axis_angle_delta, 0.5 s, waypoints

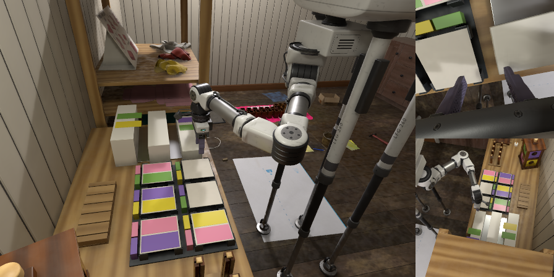R 612 1 87, 0 2 -100, 1 -100 -2, 62. Base. Camera 753 798 659, -18 -82 -55, -98 19 4

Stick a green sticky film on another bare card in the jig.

position: -3.3 -20.8 -1.2; rotation: -0.99 -0.10 -0.02 1.2
base: 0.0 0.0 0.0
